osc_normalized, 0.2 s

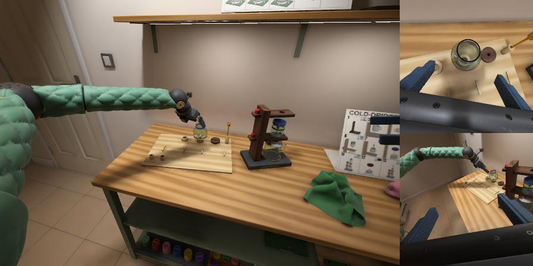R 600 -246 400, 23 93 -28, 96 -26 -7, 110. L 916 326 160, 55 -15 -82, -26 -97 0, 110. Camera 147 29 595, 81 28 -52, 32 -95 0

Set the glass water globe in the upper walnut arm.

[0.000, 0.000, 0.000, 0.000, 0.000, 0.000, -1.00, 0.007, -0.002, -0.013, 0.000, 0.000, 0.000, -1.00]
